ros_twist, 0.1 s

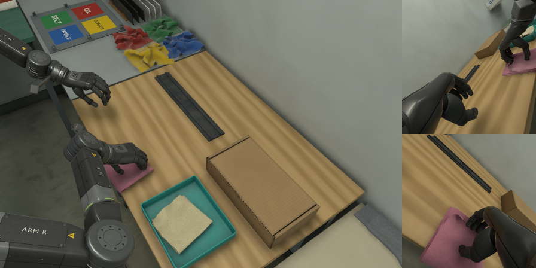R 415 -43 17, 2 0 -100, 100 6 2, 43, tips 15 18 124, 21 76 125, 4 75 125, -12 76 122, -27 78 109. L 429 205 97, 32 -26 -91, -70 58 -41, 28, tips 15 -25 124, 21 -68 126, 4 -69 125, -13 -69 122, -28 -71 109. Base. Camera 298 -649 841, 36 55 -76, 84 -54 0

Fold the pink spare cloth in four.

right_twist: {linear: {x: -0.044, y: -0.005, z: -0.001}, angular: {x: 0.00, y: 0.00, z: 0.00}}
right_gripper: {position: 0.046}
right_thumb: {thumb_x: 0.000, thumb_y: 0.000, thumb_z: 0.000}
right_index: {index_x: 0.000, index_y: 0.000, index_z: 0.000}
right_middle: {middle_x: 0.000, middle_y: 0.000, middle_z: 0.000}
right_ring: {ring_x: 0.000, ring_y: 0.000, ring_z: 0.000}
right_little: {little_x: 0.000, little_y: 0.000, little_z: 0.000}
left_twist: {linear: {x: 0.000, y: 0.000, z: 0.000}, angular: {x: 0.00, y: 0.00, z: 0.00}}
left_gripper: {position: 0.028}
left_thumb: {thumb_x: 0.000, thumb_y: 0.000, thumb_z: 0.000}
left_index: {index_x: 0.000, index_y: 0.000, index_z: 0.000}
left_middle: {middle_x: 0.000, middle_y: 0.000, middle_z: 0.000}
left_ring: {ring_x: 0.000, ring_y: 0.000, ring_z: 0.000}
left_little: {little_x: 0.000, little_y: 0.000, little_z: 0.000}
cmd_vel: {linear: {x: 0.000, y: 0.000}, angular: {z: 0.00}}
